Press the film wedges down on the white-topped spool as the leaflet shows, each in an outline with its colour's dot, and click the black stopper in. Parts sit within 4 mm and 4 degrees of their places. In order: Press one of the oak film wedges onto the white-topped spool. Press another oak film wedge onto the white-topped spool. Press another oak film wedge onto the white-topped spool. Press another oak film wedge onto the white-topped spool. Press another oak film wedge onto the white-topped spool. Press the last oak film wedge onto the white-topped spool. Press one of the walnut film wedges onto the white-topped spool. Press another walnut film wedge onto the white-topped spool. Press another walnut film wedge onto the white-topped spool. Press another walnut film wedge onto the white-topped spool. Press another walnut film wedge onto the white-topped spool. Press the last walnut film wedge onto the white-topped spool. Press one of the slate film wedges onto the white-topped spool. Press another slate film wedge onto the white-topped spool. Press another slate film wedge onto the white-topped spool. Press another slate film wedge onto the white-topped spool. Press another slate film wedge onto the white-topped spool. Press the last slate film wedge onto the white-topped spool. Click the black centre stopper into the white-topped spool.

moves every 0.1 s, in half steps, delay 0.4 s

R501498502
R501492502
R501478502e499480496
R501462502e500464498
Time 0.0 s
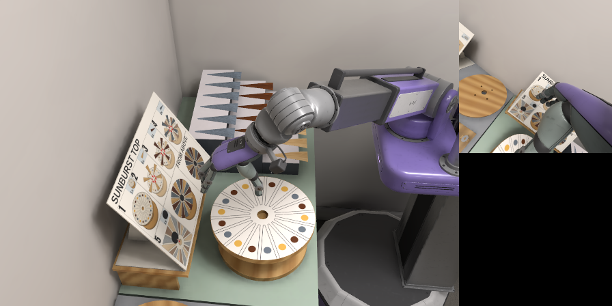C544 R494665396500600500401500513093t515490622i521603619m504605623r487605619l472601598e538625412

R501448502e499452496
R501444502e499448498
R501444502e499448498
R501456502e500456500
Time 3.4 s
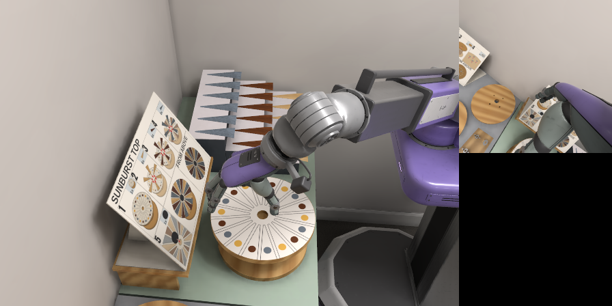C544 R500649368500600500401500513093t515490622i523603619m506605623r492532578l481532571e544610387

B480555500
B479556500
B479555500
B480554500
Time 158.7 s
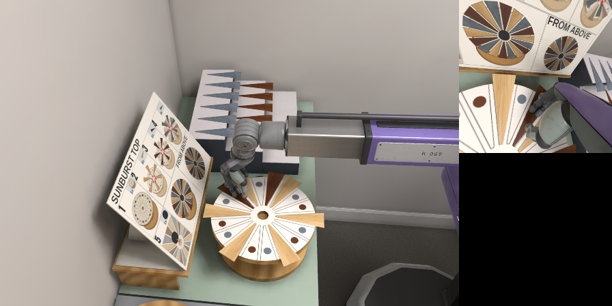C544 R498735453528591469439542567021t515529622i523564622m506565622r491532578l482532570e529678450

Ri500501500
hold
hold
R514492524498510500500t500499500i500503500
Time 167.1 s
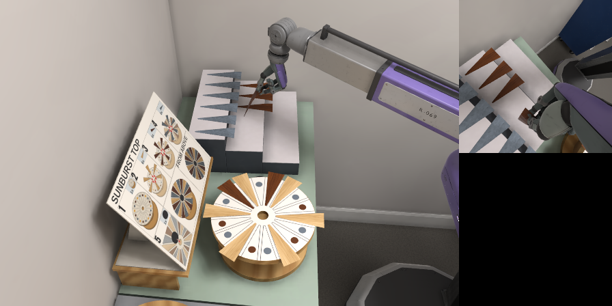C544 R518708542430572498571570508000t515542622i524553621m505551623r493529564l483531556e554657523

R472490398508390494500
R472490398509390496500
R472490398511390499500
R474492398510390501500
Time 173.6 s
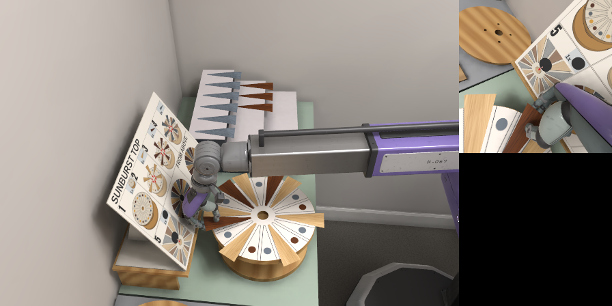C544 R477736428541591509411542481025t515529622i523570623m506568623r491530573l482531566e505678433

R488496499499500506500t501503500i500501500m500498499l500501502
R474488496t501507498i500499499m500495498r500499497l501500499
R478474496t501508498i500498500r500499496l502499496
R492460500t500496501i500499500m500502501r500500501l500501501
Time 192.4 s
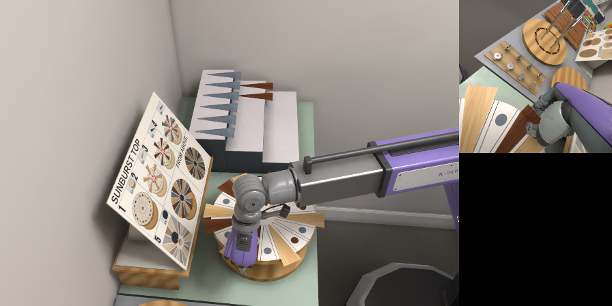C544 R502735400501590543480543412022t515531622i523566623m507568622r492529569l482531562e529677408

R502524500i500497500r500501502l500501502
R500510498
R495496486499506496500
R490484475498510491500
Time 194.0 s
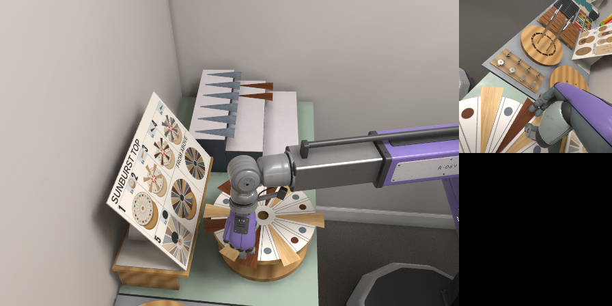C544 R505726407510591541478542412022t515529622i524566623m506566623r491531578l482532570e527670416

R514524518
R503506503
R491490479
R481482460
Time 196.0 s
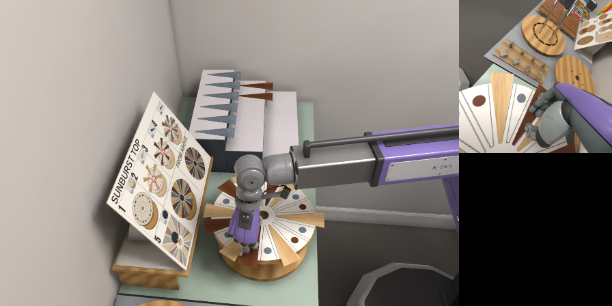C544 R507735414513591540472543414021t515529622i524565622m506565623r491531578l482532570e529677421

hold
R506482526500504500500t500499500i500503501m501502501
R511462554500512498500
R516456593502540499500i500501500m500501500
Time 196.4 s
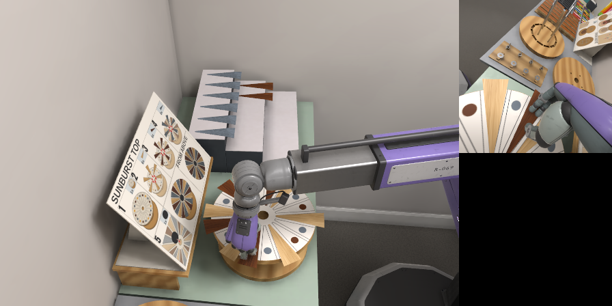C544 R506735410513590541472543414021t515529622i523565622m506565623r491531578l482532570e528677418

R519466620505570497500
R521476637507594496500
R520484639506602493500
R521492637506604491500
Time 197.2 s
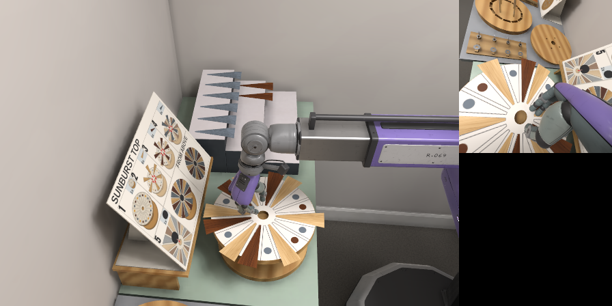C544 R511727439537589527430546446024t515529622i524567623m506567623r491531578l482532570e534670442

R524502624498608491500
R527504620498606493500
R529506621496606493500
R531506619495608495500
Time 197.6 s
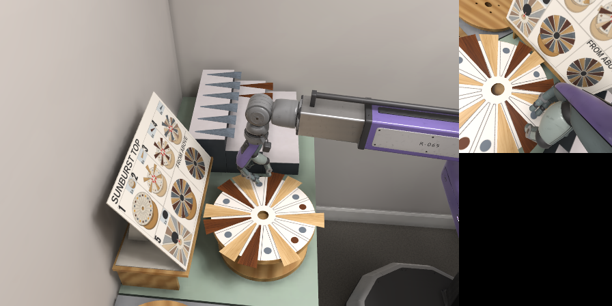C544 R515726465551586493415552507024t515529622i524567623m506567623r491531578l482532570e538670464

R532506618495608497500
R534508616494608499500
R535508614492606500500
R535510614492606500500
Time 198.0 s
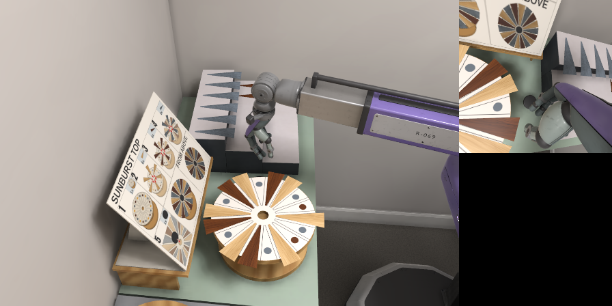C544 R519727487537582456444557560024t515529622i524567623m506567623r491531578l482532570e543671485

R533510612493606502500
R533510612495608503500
R535512612497608505500
R534514616497606505500
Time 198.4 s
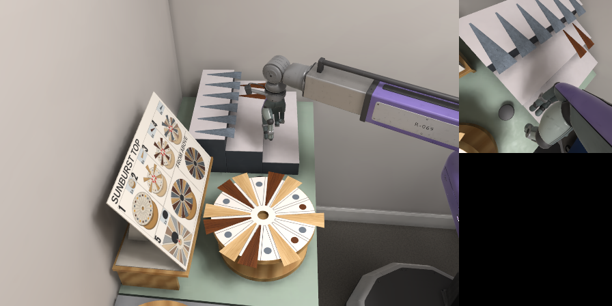C544 R524729510496579438500562579024t515529622i524567623m506567623r491531578l482532570e551673505

R531516619498606508500
R530518623498602508500
R527518620500592506500
R524518618501564504500
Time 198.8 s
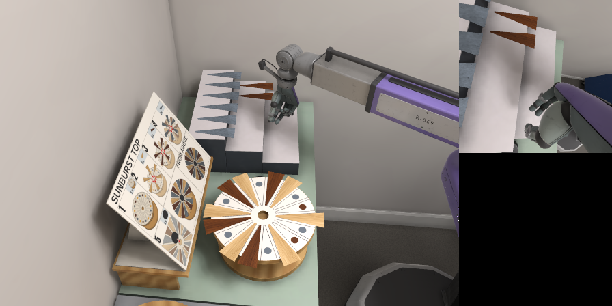C544 R529731534452575454551566555024t515529622i524567623m506567623r491531578l482532570e561675522

R522520609501532502500
R518520591502512500500
R511518569
R506514541
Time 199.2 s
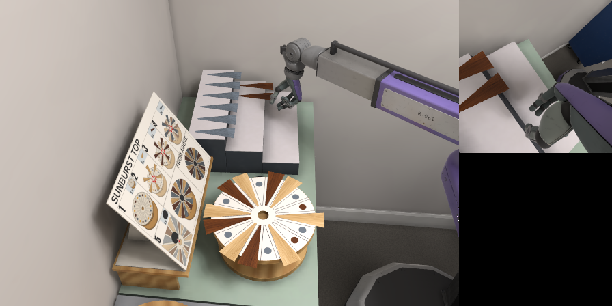C544 R534735560430572496571570509024t515528622i524567623m506567623r491531578l482532570e567679537

R503510521
hold
R500500500
R500500498
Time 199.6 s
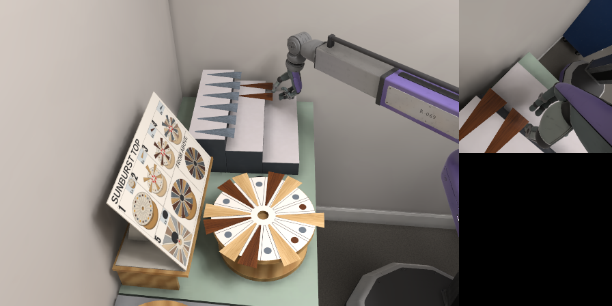C544 R538739579430571506571571499024t515528622i524567623m506567623r491531578l482532570e569682553

hold
hold
hold
hold
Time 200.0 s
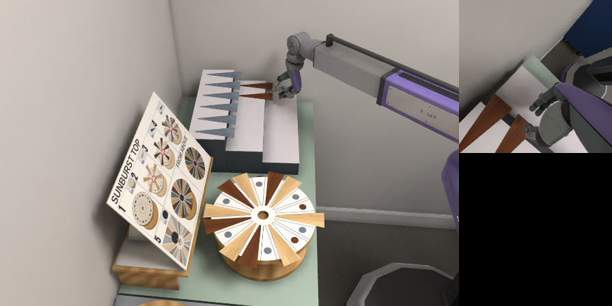C544 R538740582430571507571570499024t515528622i524567623m506567623r491531578l482532570e569684555

hold
R499498496
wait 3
R492512500
R482524499i500499500m500499500
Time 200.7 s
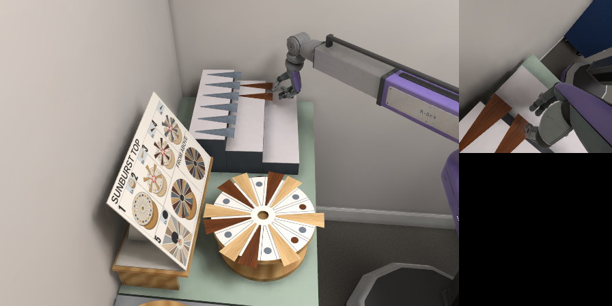C544 R538741582430571507571570499024t515528622i524567623m506567623r491531578l482532570e568684555

R473520499
R473508501t500502500m500498500
R479496501t500501500i500498500m500499500
R485490500t500505499m500497499r500500499
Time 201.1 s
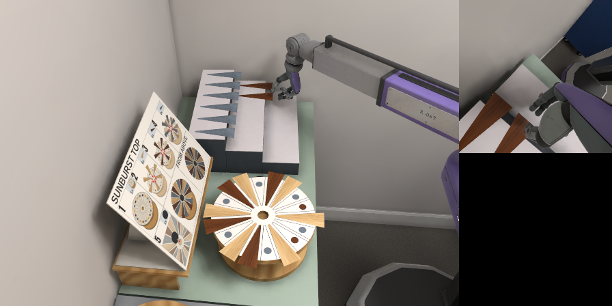C544 R536742582430571507571570499024t515529622i524567623m506567623r491531578l482532570e568685555

R492486500t500501500i500499500m500498500r499500500
R496488499t500504500i500497500m500495500r499500500
Rt500501500i500499500m500499500r501500500
R500496498t500508498i500496500m500497499r501499498l501500499
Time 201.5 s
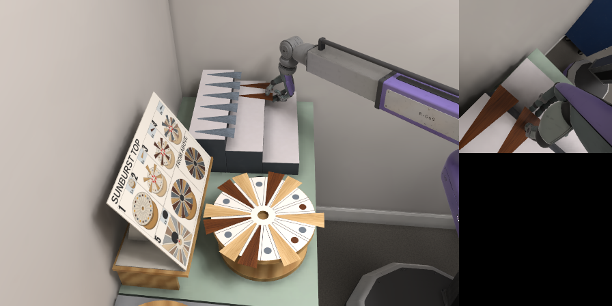C544 R531744582430571507571570499021t515530622i524565623m506565623r491531578l482532570e563687556

Rt500502500i500498500m500498500r501500500l501501501
Rt500503501i500495499m500496501r499500500
Rt500501501i500495499m500496501
Rt500503500m500495500
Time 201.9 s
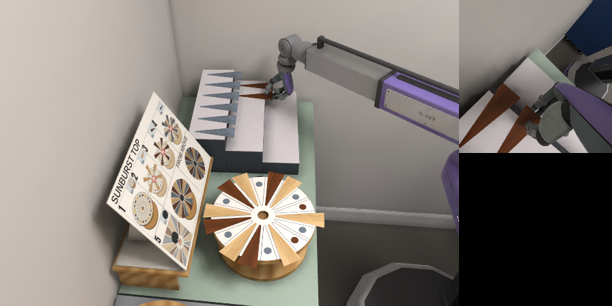C544 R531742582430571507571570499014t515533622i524563623m506562623r492531578l482532570e562686556

Rt500504500i500496499m500494500
Rt500504500i500496499m500495500
Rt500504500i500496499
Rt500502499i500499500m500498499
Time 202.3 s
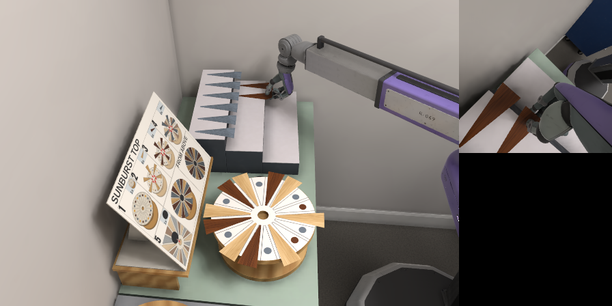C544 R530742582430571507571570499005t515537622i524558622m506557623r491531578l482532570e562686556

Rt501508496i499498499m500496497r500499498l501500499
Rt501513494i499496499m499493496r501499496l501499496
Rt501514494i498494498m499493496l502499496
Rr500499496l502499496
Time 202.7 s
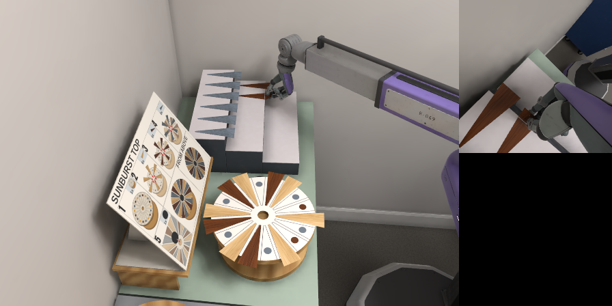C544 R531742582430571507571570499000t515540623i524554621m506553624r491531578l482532570e562686556

R498492500498500501500m499492496r500499496l502500496
R494480500r500499496l501499496
R489464501r500499496l501499496
R481450501r500499496l501499496
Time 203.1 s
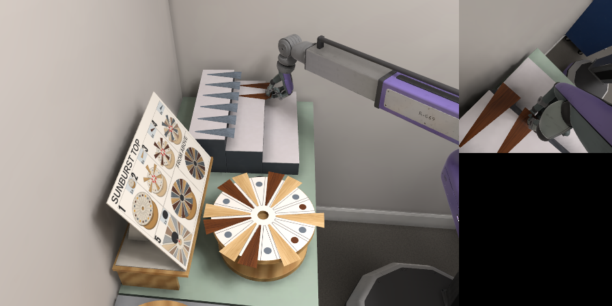C544 R530742582430571507571570499000t515541621i523553621m506552623r492530575l483531567e562686556

R477442502r500499496
R477434502r500499496
R479428501r500500496l500501499
R482428499
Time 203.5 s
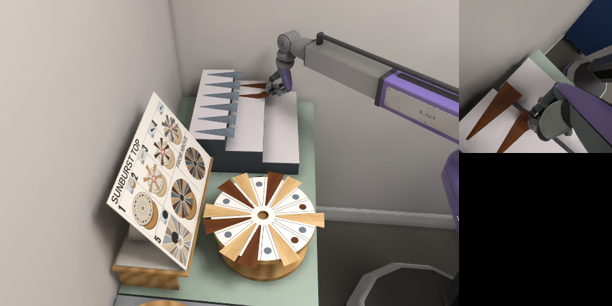C544 R529738582429571506571571498000t515541621i523553621m505552623r492529571l484530561e561683557

R490426499
R498424500i499494498r500500497l500501499
R504436499
R504466499
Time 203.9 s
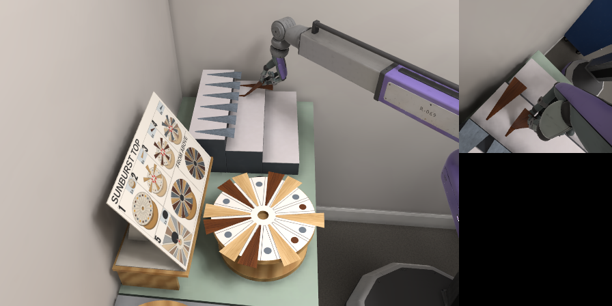C544 R523725583430571506571571498000t515542621i523553621m505552623r492528567l484530558e556672558

R502490499
hold
hold
R501494465500492500500
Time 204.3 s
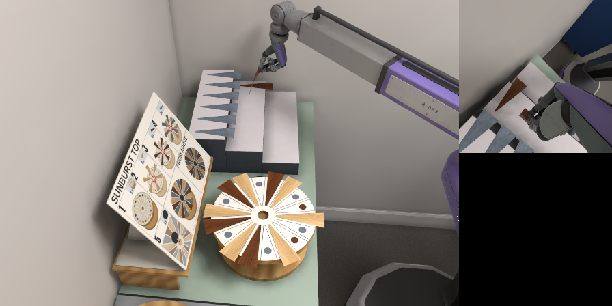C544 R523712583429571506571571498000t515541621i523553621m505552623r492528565l483531556e555660558

R501492430500478498500
R500488401501444496500
R499488392501412494500
R494488393501392494500
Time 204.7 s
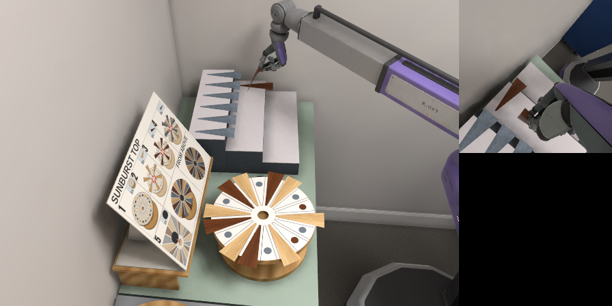C544 R523712583429571506571571499000t515542621i523553621m505552623r492528565l483531556e555659558

R493490399503388495500
R490490401503386495500
R491490405505388495500
R489490406507386498500t500512495m501493497r500501498
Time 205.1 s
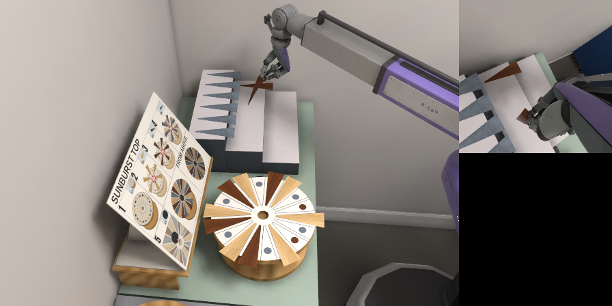C544 R523710562436573476566568530000t515542621i523553621m505552623r492528565l483531556e556658546

R489490406507388498500
R489490404506388500500
R489490404506388501500
R489492404505386503500
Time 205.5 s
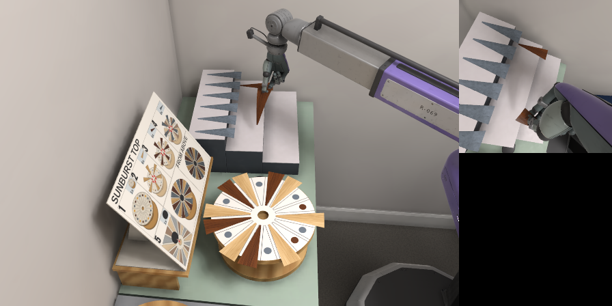C544 R522709542473576441527565571000t515542621i523553621m505552623r492528565l483531556e551656535

R492492403505386503500
R493492405505392505500
R497492417503404505500
R499496448501440502500
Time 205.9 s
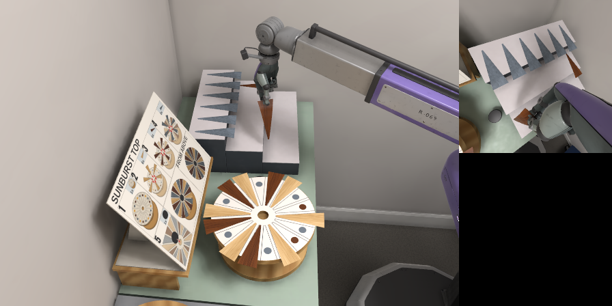C544 R521707523521579443468561573000t515541621i523553621m507552623r492529564l483531556e545654520

R501498480500476502500
hold
hold
hold
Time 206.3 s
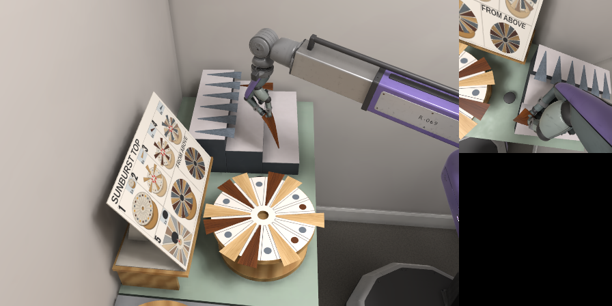C544 R521706506550582472426557536000t515541621i523553621m507552623r492529564l483531556e540653503

hold
hold
hold
R504498501
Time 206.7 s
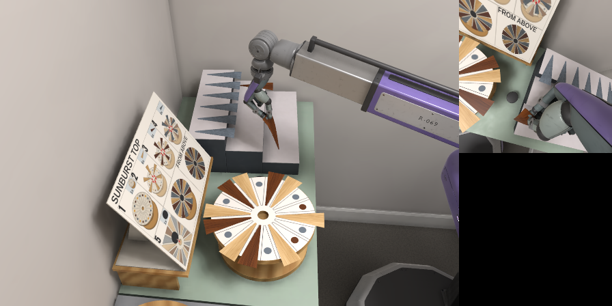C544 R521706505551582474424557532000t515541621i523553621m507552623r492529564l483531556e540653500

hold
hold
Ri500495498m498492496
R501498496500494500500
R500496467506464500500
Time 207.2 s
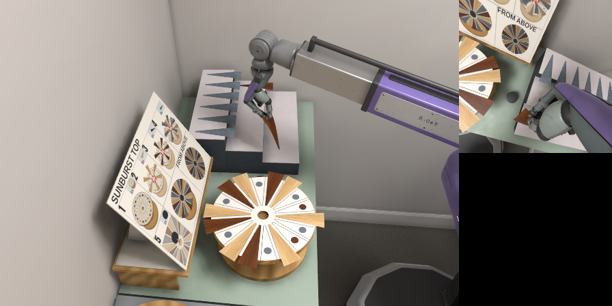C544 R521706505551582474425557533000t515541621i523553621m507552623r492529564l483531556e540653501

R500494434513428499500
R502492410516404504500
R505492406513398507500
R508492405512396509500
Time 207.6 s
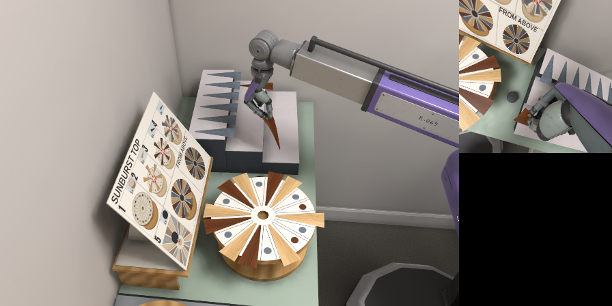C544 R521706505552582476423557530000t515541621i524553621m506552623r492529564l483531556e540653501

R510494404512394511500
R514494405510392517500
R515496407508394518500
R515496407502394515500
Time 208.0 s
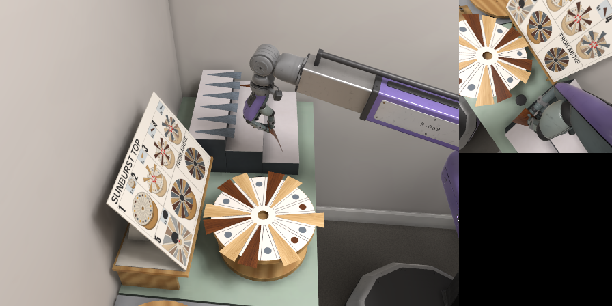C544 R522705489551584519417554482000t515541621i524553620m506552623r492529564l483531556e541652482

R513494408496394507500
R511494408491394496500
R510496405490394483500
R508496403493394478500
